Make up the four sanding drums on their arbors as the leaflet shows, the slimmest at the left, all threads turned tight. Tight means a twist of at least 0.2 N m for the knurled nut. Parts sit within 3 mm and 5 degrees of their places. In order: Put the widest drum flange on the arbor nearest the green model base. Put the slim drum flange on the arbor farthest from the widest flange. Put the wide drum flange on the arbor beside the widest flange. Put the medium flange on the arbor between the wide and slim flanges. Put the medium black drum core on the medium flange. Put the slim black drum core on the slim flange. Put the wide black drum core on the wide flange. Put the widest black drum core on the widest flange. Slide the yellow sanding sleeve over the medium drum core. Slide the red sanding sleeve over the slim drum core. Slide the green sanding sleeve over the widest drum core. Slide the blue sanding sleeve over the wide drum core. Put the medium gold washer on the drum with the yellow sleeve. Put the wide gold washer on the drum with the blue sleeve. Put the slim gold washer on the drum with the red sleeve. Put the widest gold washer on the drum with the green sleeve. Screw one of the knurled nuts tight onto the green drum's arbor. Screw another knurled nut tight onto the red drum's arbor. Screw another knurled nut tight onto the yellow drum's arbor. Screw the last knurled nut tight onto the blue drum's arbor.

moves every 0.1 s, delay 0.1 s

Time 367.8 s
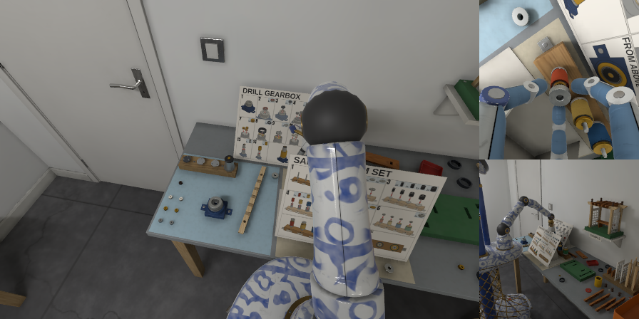C552 R564670381500600500586500551034t500475646i522513646m479512646e541562318

R500499500500439500500
R500499500500438500500
R500500500499438500500
R501499500499440500500
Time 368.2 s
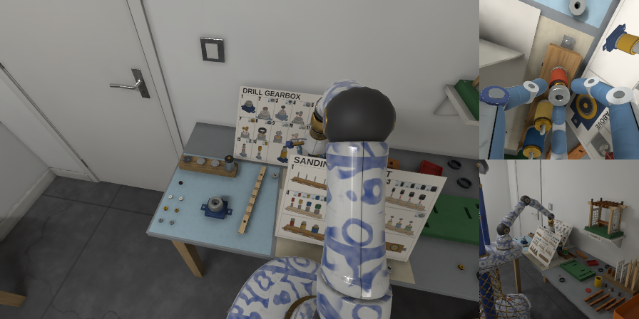C552 R564670381500600500514500599034t500475646i522513646m479512646e549560317

R501499500500440500500e514499498
R500499500500439500500
R499500500500439500500
R500500500500439500500
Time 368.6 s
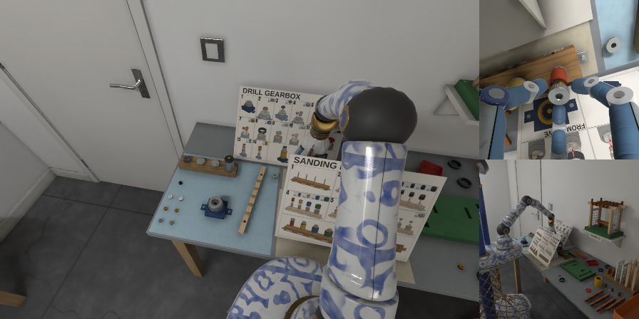C552 R564670381500600500432500573034t500475646i522513646m479512646e555560316

R501499500500439500500
R501499500500440500500
R500499500500440500500
R500500500500444500500
